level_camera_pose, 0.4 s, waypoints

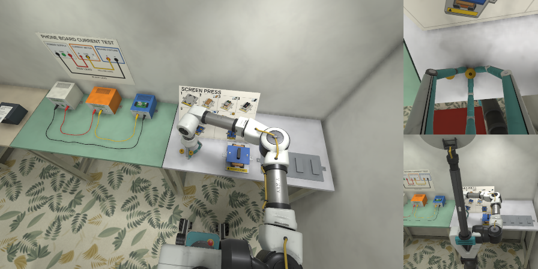R -63 983 443, 0 100 0, 71 0 -70, 23, tips 0 -19 199, 15 9 199, -16 9 199. Base. Camera 996, 0 87 50, 100 0 0
R484746361500600500571500430023t500500500i500500500m500500500 B500500500

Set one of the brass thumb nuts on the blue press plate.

R484745361500600500571500430007t500509497i490494497m509495497
